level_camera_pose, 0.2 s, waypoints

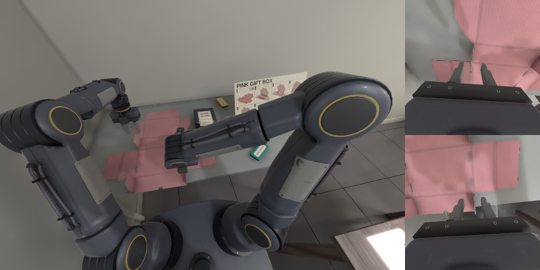R -79 517 251, -7 96 28, 99 2 16, 40. L -346 522 433, 3 98 -17, 99 0 16, 40. Base. Camera 622, 0 79 62, 100 0 0
R480629313493596528599502516040 L414631358503598483599500516040 B500500500

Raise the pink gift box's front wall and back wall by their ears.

R482630304495595530599500516040 L414631358503599483599500516040
